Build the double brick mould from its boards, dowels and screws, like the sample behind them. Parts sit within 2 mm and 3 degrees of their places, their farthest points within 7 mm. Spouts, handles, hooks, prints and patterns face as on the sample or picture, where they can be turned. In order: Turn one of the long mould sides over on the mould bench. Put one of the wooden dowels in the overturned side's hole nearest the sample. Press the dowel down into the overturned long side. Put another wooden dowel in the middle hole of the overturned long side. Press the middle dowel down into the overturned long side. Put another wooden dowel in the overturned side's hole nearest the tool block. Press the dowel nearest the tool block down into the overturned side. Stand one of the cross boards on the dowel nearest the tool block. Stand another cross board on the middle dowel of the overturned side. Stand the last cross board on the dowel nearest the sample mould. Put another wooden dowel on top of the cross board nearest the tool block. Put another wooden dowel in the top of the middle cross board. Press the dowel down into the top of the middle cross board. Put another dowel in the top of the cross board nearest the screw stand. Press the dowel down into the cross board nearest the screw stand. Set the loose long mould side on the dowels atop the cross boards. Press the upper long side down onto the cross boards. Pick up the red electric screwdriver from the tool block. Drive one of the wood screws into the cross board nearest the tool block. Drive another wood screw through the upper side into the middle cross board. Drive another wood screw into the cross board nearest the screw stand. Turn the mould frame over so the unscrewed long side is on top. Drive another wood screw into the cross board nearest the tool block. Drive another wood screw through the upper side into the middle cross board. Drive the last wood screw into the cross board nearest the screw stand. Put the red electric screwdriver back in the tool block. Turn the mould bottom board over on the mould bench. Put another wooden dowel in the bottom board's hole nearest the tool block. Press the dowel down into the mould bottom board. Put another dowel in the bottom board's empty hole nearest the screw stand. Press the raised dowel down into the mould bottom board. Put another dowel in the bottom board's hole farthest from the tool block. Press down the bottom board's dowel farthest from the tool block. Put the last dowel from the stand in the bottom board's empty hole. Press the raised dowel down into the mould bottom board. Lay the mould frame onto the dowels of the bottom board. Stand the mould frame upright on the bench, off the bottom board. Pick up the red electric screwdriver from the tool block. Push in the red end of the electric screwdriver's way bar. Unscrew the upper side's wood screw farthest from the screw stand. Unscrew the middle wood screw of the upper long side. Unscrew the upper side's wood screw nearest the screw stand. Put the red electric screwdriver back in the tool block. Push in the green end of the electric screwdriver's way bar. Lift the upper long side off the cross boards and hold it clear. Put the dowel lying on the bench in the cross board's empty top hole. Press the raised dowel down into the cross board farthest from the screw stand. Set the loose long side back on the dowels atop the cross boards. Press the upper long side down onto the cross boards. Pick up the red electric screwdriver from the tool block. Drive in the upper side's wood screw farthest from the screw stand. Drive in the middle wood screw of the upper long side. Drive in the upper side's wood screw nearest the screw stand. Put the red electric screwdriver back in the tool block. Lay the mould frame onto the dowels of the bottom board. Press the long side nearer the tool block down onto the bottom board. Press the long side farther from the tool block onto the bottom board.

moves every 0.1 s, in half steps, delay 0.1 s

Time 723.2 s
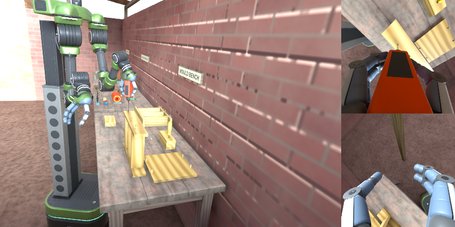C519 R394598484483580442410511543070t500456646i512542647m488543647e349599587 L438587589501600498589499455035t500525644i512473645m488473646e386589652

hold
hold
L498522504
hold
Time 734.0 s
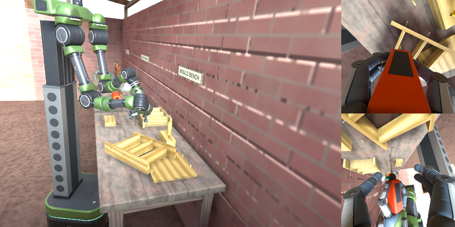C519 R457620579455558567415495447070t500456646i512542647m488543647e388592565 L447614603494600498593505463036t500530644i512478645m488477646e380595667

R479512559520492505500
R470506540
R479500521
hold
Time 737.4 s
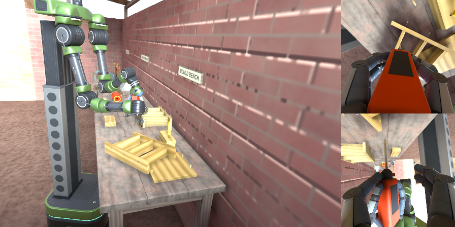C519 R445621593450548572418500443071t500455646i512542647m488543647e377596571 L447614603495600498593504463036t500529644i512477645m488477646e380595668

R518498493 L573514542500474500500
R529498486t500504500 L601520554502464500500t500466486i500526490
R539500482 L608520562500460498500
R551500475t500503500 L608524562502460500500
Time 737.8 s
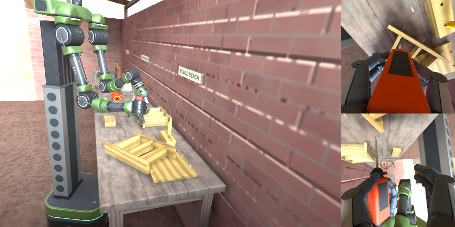C519 R448621591450548572418499443071t500454645i512542647m488543647e380596569 L456616608495600497596505474036t500529644i512477645m488476646e384594668

R557498473t500499500 L604522562502460498500
R541496480t500499500 L602520560502460498500
L602520564500460498500
L606520564500460500500
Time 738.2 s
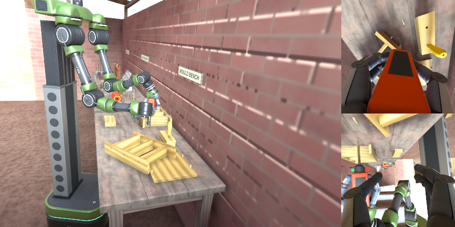C519 R458621586449548572418499443069t500456645i512542647m488543647e390592566 L477621620495600497600505501036t500529644i512477645m488476646e395591667

L604520564500460500500
L597522556502462500500
L585524551502466498500
L560538535502476498500
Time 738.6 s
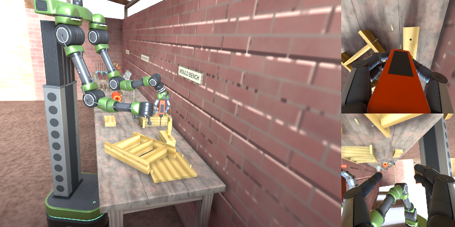C519 R458621586450548572418500443069t500456645i512542647m488543647e390592566 L495626630495600496597506524036t500529644i512477645m488476646e406585666

L531548520
L509538510
R496498502
hold
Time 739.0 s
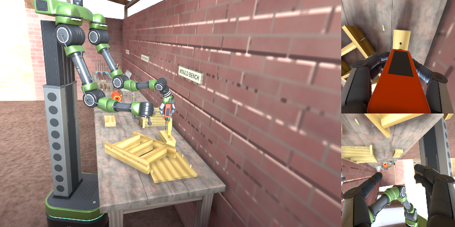C519 R458621586450548572418500443069t500456645i512542647m488543647e390592566 L502633633496600496595505532036t500529644i512477645m488476646e409583666

hold
hold
hold
hold
L498496500
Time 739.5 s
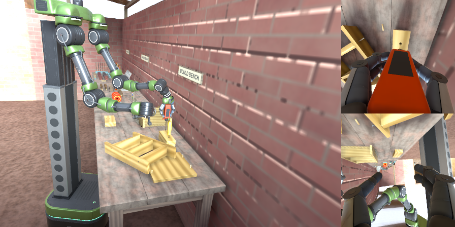C519 R458621586450548572418500443069t500456645i512542647m488543647e390592566 L502633633496600496595505532036t500529644i512477645m488476646e408584666

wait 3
L500500500
L500506502
L500510502
L498512502
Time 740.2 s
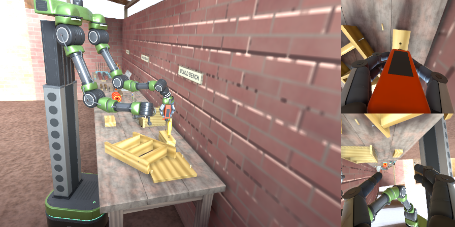C519 R458621586450548572418500443069t500456645i512542647m488543647e390592566 L502635633496600496595505532036t500529644i512477645m488476646e409583666

L498512502
L498512502
L498512502
L498510500
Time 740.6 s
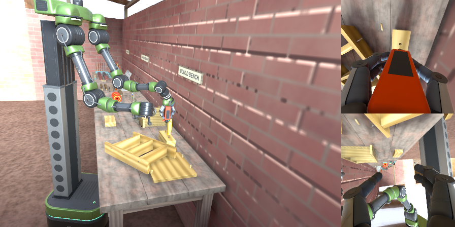C519 R458621586450548572418500443069t500456645i512542647m488543647e390592566 L502637633496600496595505532036t500529644i512477645m488476646e409583666

hold
hold
hold
L496514502
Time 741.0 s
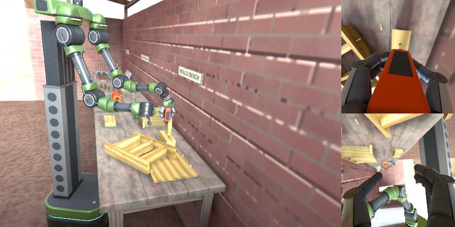C519 R458621586450548572418500443069t500456645i512542647m488543647e390592566 L502639633496600496595505532036t500529644i512477645m488476646e409583666

L496530504
L496546502
L496550504498500498500
L496546504
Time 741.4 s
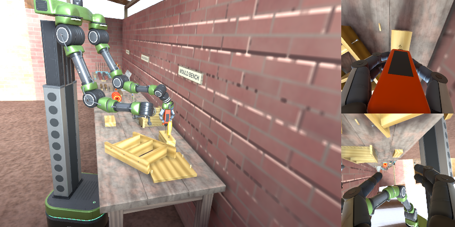C519 R458621586450548572418500443069t500456645i512542647m488543647e390592566 L502645633496600496595505532036t500529644i512477645m488476646e408583666

L496538504
L496526502
L498518500
hold
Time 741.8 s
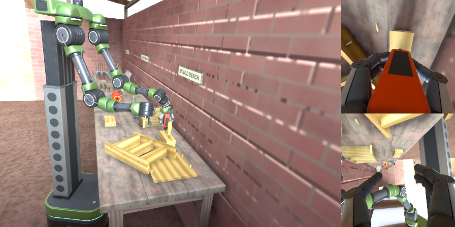C519 R458621586450548572418500443069t500456645i512542647m488543647e390592566 L502652634497600496595505532036t500529644i512477645m488476646e409584666

hold
L498496502
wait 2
L498498500t500482494i500514495m500514496
Lt500499500i500501500m500501500
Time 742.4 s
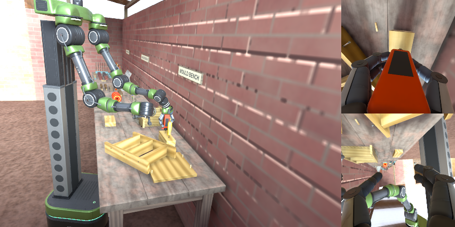C519 R458621586450548572418500443069t500456645i512542647m488543647e390592566 L502653633497600496595505532036t500529644i512477645m488476646e409583666

Lt500501500i500499500m500499500
Lt500502500i500497500m500497500
Lt500502500i500496500m500496500
Lt500507500i500489500m500489500
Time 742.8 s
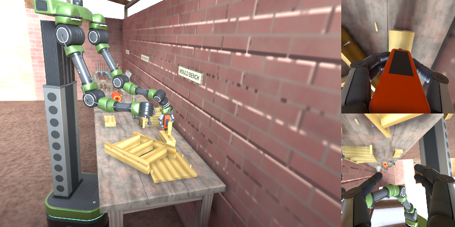C519 R458621586450548572418500443069t500456645i512542647m488543647e390592566 L502653633497600496595504532042t500533645i512474646m488473646e409583666

Lt500515500i500482501m500483500
Lt500512500
Lt500507500
hold
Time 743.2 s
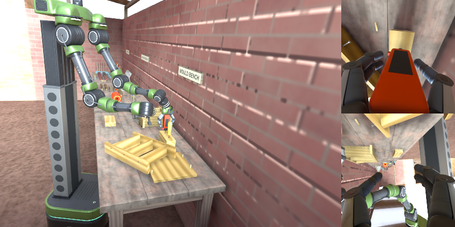C519 R458621586450548572418500443069t500456645i512542647m488543647e390592566 L502653633497600496595504532069t500545645i512459647m488459647e409583666

Lm500498500
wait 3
L498488502
L498470504
L500444504
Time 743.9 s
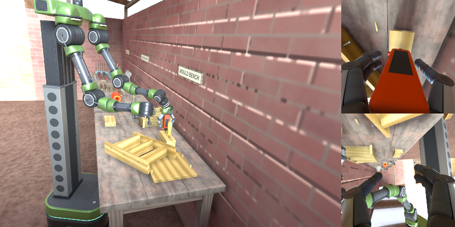C519 R458621586450548572418500443069t500456645i512542647m488543647e390592566 L502652633497600496595505532072t500545645i512457647m488456646e409583666

L500422506
L502404504
L502388506
L499386518498498498500
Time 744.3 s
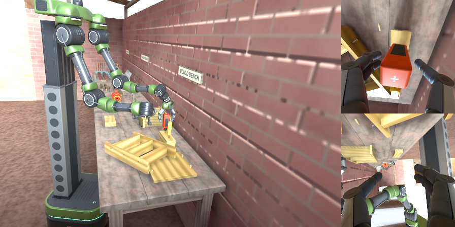C519 R458621586450548572418500443069t500456645i512542647m488543647e390592566 L502641634497600495595504532072t500545645i512457647m488456646e408584667

L492396541494494494500
L484418571487488489500
L478438597481484483500
L473450614477482481500
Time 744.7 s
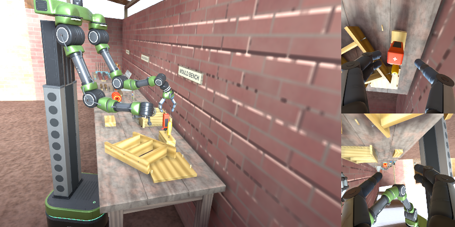C519 R458621586450548572418500443069t500456645i512542647m488543647e390592566 L502623639501600492594502535072t500545645i512457647m488456646e406586670

L471458622475480479500
L471460622475480477500
L471460620475480477500
L471460618475480477500
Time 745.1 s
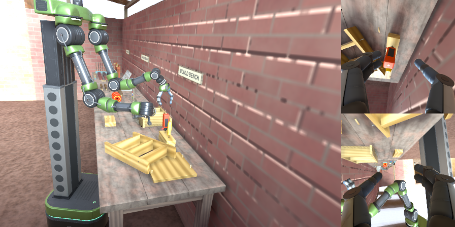C519 R458621587450548572418500443069t500456645i512542647m488543647e390592566 L497614662517596477588496547072t500545645i512457647m488456646e392594683

L471460618475480477500
L471462620475480477500
L471462620475480477500
L476468598481482481500
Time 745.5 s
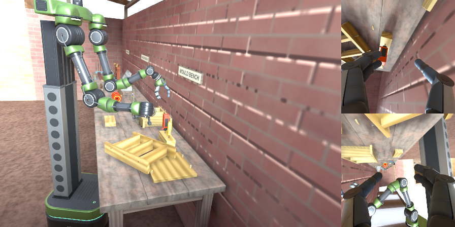C519 R458621587450548572418500443069t500456645i512542647m488543647e390592566 L493608680531589466582493557072t500545645i512457647m488456646e384597689

L483480559
L491490523496496496500
hold
hold
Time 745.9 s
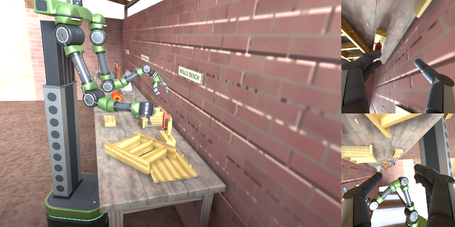C519 R458621587450548572418500443069t500456645i512542647m488543647e390592566 L490604692541583461577492563072t500545645i512457647m488456646e378598691

hold
L498500500 B500497500
B501490500
B503478500
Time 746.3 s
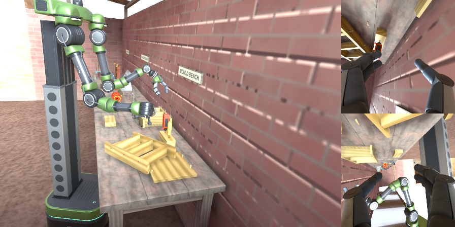C519 R458621586450548572418499443069t500456645i512542647m488543647e390592565 L491604692540583461577492563072t500545645i512457647m488456646e378598691

B504467499
B505456499
B506448499
B507442499
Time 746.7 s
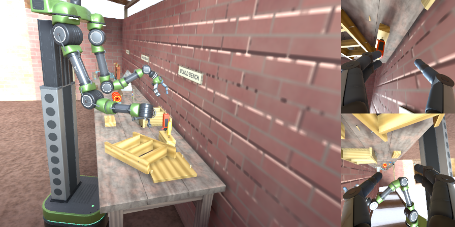C519 R458621574450549571418499443069t500456645i512542647m488543647e391591552 L491604679540583461577492563072t500545645i512457647m488456646e379598678

B507439499
B507437499
B507438499
B507441499
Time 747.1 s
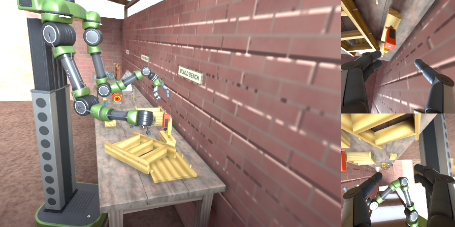C519 R460621546450548572418500443069t500456645i512542647m488543647e392592526 L493604651540583461577492563072t500545645i512457647m488456646e380598651

B507445499
B506451499
B504460500
B503470500
